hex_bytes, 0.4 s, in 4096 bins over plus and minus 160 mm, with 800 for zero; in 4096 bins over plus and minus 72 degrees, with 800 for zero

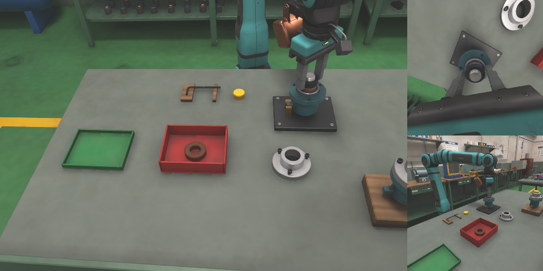R 209 543 678, 0 100 0, -82 0 -57, 49. Camera 662, -5 73 68, 100 7 0

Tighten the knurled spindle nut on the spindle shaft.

7FE7FF8018007FF2AE8E6
